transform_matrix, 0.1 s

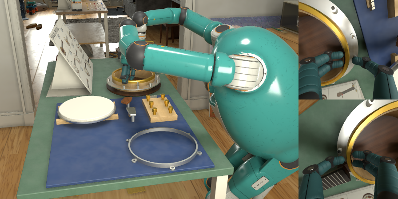R 478 -272 56, 4 1 -100, 13 99 2, 17, tips 0 -17 129, 12 17 131, -12 16 131. L 504 -83 56, 4 1 -100, 15 99 1, 18, tips 0 17 129, 12 -19 131, -12 -18 131. Base. Camera 281 1234 568, 9 -91 -41, -100 -10 0
right matrix: -0.991 0.132 0.035 0.478 0.133 0.991 0.012 -0.272 -0.034 0.017 -0.999 0.056; gripper: 0.017; thumb: 0.000 -0.017 0.129; index: 0.012 0.017 0.131; middle: -0.012 0.016 0.131
left matrix: -0.989 0.146 0.037 0.504 0.147 0.989 0.009 -0.083 -0.035 0.015 -0.999 0.056; gripper: 0.018; thumb: 0.000 0.017 0.129; index: 0.012 -0.019 0.131; middle: -0.012 -0.018 0.131
base: 0.000 0.000 0.000

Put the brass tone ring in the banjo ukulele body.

right matrix: -0.991 0.132 0.036 0.478 0.133 0.991 0.012 -0.272 -0.034 0.017 -0.999 0.061; index: 0.012 0.018 0.131; middle: -0.012 0.017 0.131
left matrix: -0.989 0.146 0.038 0.504 0.146 0.989 0.009 -0.083 -0.036 0.015 -0.999 0.061; thumb: 0.000 0.018 0.129; index: 0.012 -0.018 0.131; middle: -0.012 -0.016 0.130
